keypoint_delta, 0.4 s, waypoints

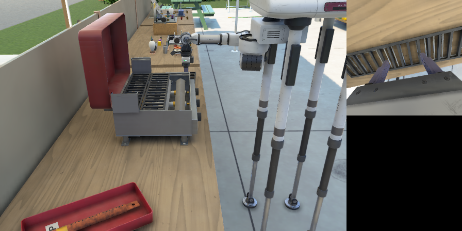R 63 612 1752, 0 100 0, 9 0 100, 83. Base. Camera 674, -1 45 89, 100 3 0

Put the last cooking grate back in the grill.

R509512516499501502500500502 B500500500
